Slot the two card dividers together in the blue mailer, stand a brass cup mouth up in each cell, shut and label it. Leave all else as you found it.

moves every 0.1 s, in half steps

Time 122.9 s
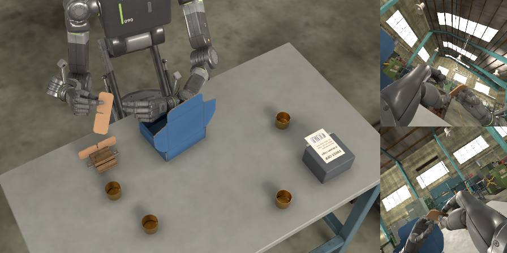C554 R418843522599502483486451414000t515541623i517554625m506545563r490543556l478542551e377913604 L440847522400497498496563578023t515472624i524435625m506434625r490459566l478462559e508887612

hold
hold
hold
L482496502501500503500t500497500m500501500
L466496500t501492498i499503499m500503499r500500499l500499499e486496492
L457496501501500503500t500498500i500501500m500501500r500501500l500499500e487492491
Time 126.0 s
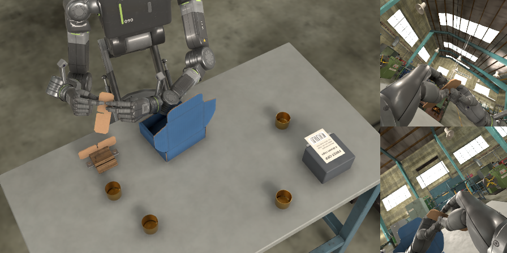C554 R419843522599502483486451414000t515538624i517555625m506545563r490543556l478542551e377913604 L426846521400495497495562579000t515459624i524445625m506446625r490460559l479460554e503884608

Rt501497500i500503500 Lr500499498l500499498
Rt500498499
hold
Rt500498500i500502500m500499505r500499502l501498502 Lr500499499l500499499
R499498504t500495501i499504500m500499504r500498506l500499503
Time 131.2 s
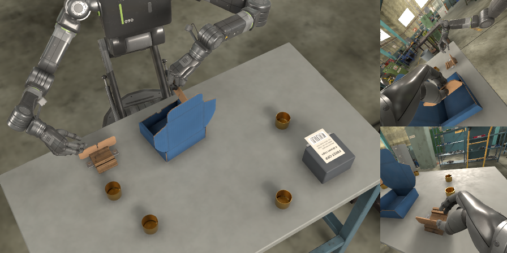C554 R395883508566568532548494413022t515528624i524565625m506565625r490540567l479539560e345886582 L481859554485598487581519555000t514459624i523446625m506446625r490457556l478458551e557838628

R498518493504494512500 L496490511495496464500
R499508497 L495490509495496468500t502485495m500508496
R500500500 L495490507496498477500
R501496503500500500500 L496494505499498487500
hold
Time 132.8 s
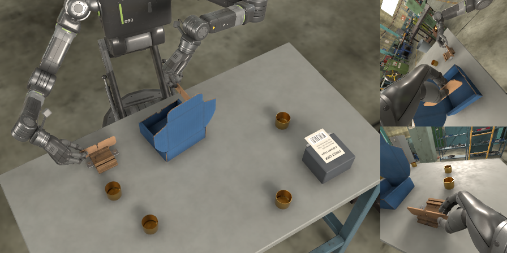C554 R395896506561571536551499414012t516535623i523561625m506561625r490540565l479539559e347887583 L481857555511598484582500557000t515459624i523446625m507446625r490457556l478458551e553829624

R501504503i500502500r500500501l500500501
Rm500502501
Rt500500501i500497500m500498501
Rt500503500m500495500
Rt500504500i500496500m500494500
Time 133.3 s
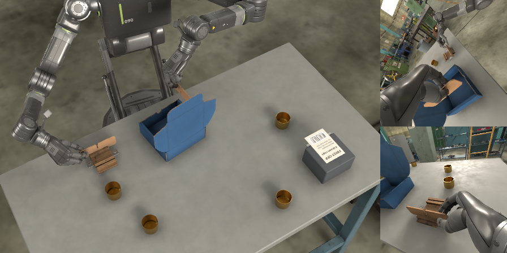C554 R395897506561571535551499414011t515533624i523560626m507559625r490540566l479539560e347888583 L481857555511598484582500557000t515459624i524446625m506446626r490457556l478458551e553829624

Rt500504500i500495500m500494500
Rt500503500i500495500m500495500
Rt500504500i500495500m500494500
Rt500504500i500494500
Rt499500500i500498500m499498499
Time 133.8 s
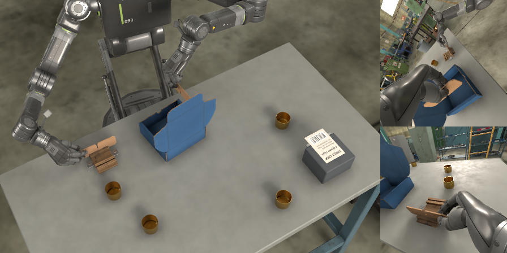C554 R395897506561571535551499414001t515537625i524553626m507553626r490540566l479539560e347888583 L481857555511598484582500557000t515459624i524446625m506446626r490457556l478458551e553829624

Rt500506498i499497498m499496497r500500499l500500499
Rt501513495i499496497m499493496r500500497l500500497
Rt502517493i499494497m499491495l501500497
Rr500500497
Ri498493497r500500497l501501497
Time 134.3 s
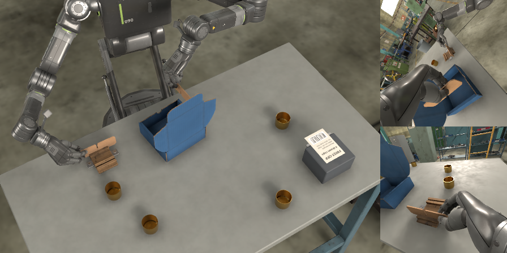C554 R395897506561571535551499414000t515539623i524553625m506552625r490540562l479539556e347888583 L481857555511598484582500557000t515459624i524446625m506446626r490457556l478458551e553829624

hold
Rt502515495r500500497l500500498
Rr500500497l500500498
hold
R501488503r500501498l500501498
R501476503
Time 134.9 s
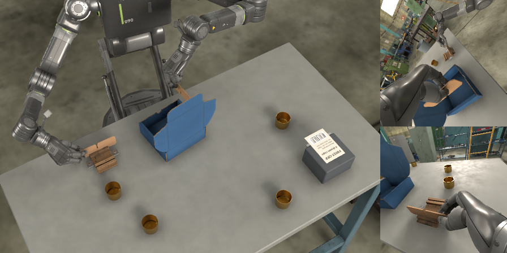C554 R395897506561571535551499414000t515539624i523553625m506552625r490540558l479540553e347888583 L481857555511598484582500557000t515459624i524446625m506446626r490457556l478458551e553829624

R501458503
R501446503t501515494r500501499l500501499
R501452503
R501474503
R501492503r499501499
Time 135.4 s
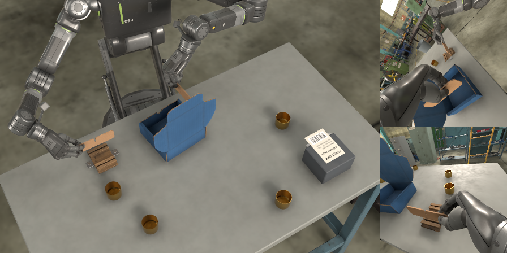C554 R395887506561571535551499414000t515539624i523553625m506552625r490541557l478542551e346884581 L481857555511598484582500557000t515459624i524446625m506446626r490457556l478458551e553829624

hold
hold
R544486513503494499500
R587474525505488498500
R606462526503486497500
R599454521501490498500
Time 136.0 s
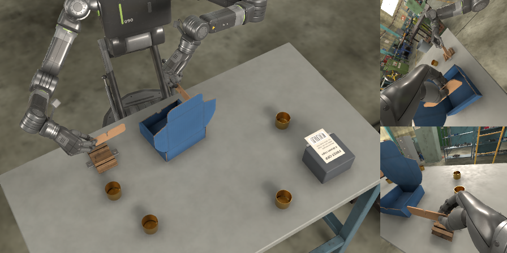C554 R409883510560569541556501417000t515539624i523553625m506552625r490542556l478542551e352885578 L481857555511598484582500557000t515459624i524446625m506446626r490457556l478458551e553829624

R599454521497492501500
R600462524496496500500
R605476528496498500500
R608488531496498500500
R607496533
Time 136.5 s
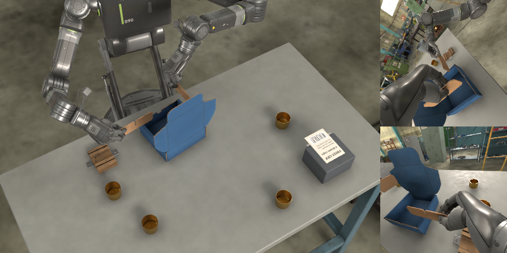C554 R433876515557570542560499420000t515539624i523553625m506552625r490542556l478542551e364886573 L481857555511598484582500557000t515459624i524446625m506446626r490457556l478458551e553829624

R605500532496498499500
R607504533
R607504535499498497500 L500500500t503485494i498508497m500510495
R605506534499498497500 L495506485495498502500
R599508532496498499500 L488516465492496503500
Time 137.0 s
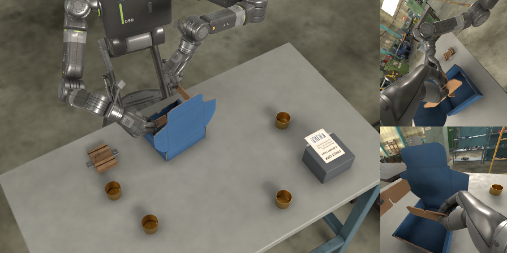C554 R464877525557571542562497421000t515539624i523553625m506552625r490542556l478542551e379889572 L481858554510598483582501557000t516459624i524446625m507446625r490457556l478458551e553829624

R560516521e541512510 L482524448492494505500
R522522509 L480528441490492505500
R499516502501500498500 L485530460
L492526486
L497514501
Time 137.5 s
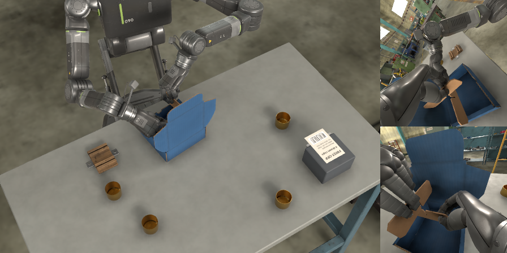C554 R472881527557571542562496422000t515539624i523553625m506552625r490542556l478542551e384891574 L477865543509597478579507561000t516459624i524446625m507447625r490457556l478458551e549834619

hold
hold
hold
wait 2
L499498502
L497498501
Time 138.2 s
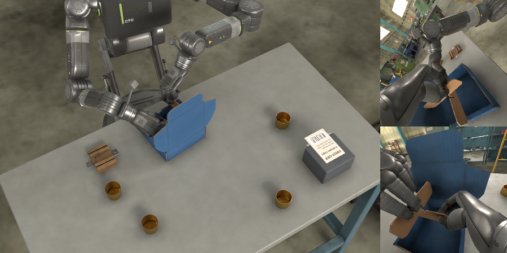C554 R472881527557571542562496422000t515539624i523553625m506552625r490542556l478542551e384891574 L477866543508597478579507561000t516459624i524446625m507447625r490457556l478458551e549834619

hold
hold
hold
R499502504498500499500t502523490i498489496m499487493r500501500 L501506503503504497500t502477490i497511496m498512493
R498506506496500500500t502527487i497487495m499485492 L502516501507510494500t503472487i497514494m498515491
Rt503528486i497486494m500485491 L502522501506508496500t503472486
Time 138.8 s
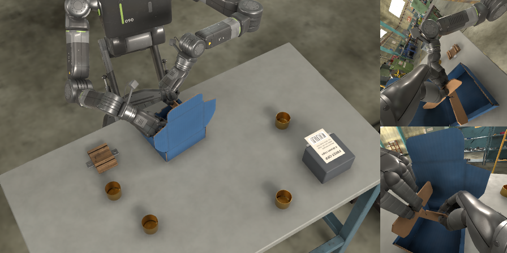C554 R471882527557571541562495422000t515539624i523552625m504551625r490543556l478542551e383892575 L477867543510597480581504558000t515459624i523446625m506447625r490457556l478458551e548835618

Rm501485491 L499524502e497506497
Rm498486492 L499524502502500501500t504472486m501515491e500506500
L501522503
L501522503503500503500
Rm499485491 L499522502503500503500
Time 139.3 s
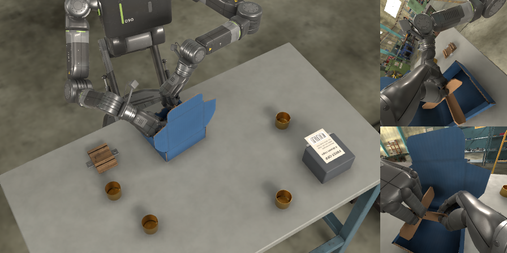C554 R471882527557572540562494422000t515540624i525552625m505552625r490543556l478542551e383892575 L477873543510598482582503557000t516459624i524446625m508447625r490457556l478458551e548837618

R499498502 L500522500505500504500
L500520500i496515493m497514492
L499512502
L499506502502500501500
hold
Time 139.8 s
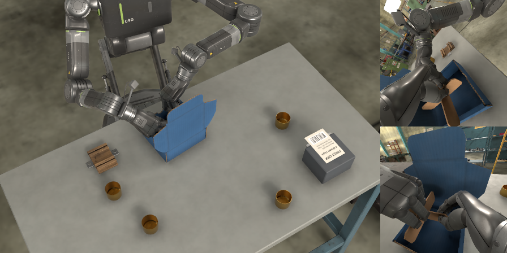C554 R471882527557572540562494422000t516539624i525552625m507552625r490543556l478542551e383892575 L477878543507598484582503557000t516459624i524446625m506447625r490457556l478458551e548840618

L499498502
R497496501 L497498501
R487496495 L488496493
R477496487 L478496485
R474500484i495486493m497486492 L474502484
